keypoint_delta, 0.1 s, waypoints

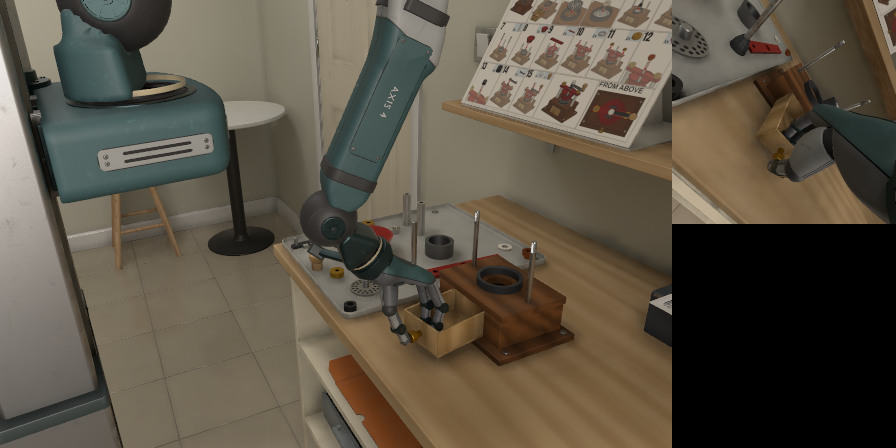R 97 488 698, 12 97 -19, 89 -2 46, 20, tips 15 30 124, 21 64 125, 4 66 125. Base. Camera 525, -2 40 92, 100 4 0

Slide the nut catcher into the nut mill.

R504498509504504520480504504t501509498i500496499m500497499
